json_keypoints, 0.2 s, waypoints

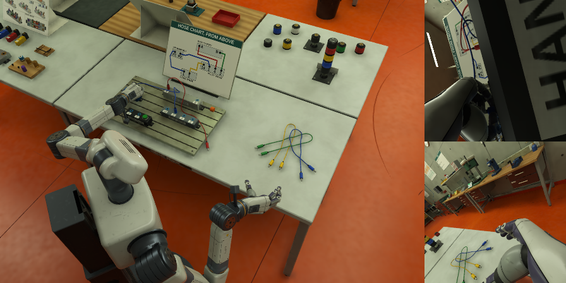R 518 -86 235, 58 72 -38, 76 -65 -6, 96, tips 15 -12 123, 21 106 124, 4 106 125, -13 107 122, -28 104 102. L 277 809 71, 14 90 -40, -99 10 -13, 0, tips 13 -37 104, 18 -58 107, 7 -45 63, -10 -43 56, -22 -42 51. Base. Camera 91 -665 1400, 24 57 -78, 90 -42 -4
{"right": {"points": [448.3, -171.5, 280.5, 474.5, -47.9, 238.3, 562.5, -123.2, 231.6], "thumb": [14.9, -12.0, 123.1], "index": [21.1, 105.6, 124.2], "middle": [3.9, 106.3, 125.3], "ring": [-12.5, 106.7, 121.6], "little": [-28.1, 104.4, 102.2]}, "left": {"points": [260.2, 700.9, 118.9, 267.5, 810.4, 69.4, 287.3, 808.4, 72.0], "thumb": [13.2, -37.5, 104.4], "index": [18.4, -58.0, 107.3], "middle": [6.6, -44.7, 62.7], "ring": [-9.9, -43.1, 56.0], "little": [-22.1, -41.5, 50.7]}, "base": [0.0, 0.0, 0.000]}

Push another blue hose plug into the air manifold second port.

{"right": {"points": [449.9, -167.4, 281.2, 476.1, -43.9, 238.4, 564.1, -119.3, 232.1]}, "left": {"points": [256.5, 705.4, 103.5, 262.9, 814.7, 53.4, 282.7, 812.8, 55.9], "thumb": [21.4, -62.3, 86.0], "index": [24.5, -31.7, 87.4], "middle": [6.6, -45.6, 62.8], "ring": [-10.0, -42.7, 56.0], "little": [-21.4, -40.8, 51.4]}}
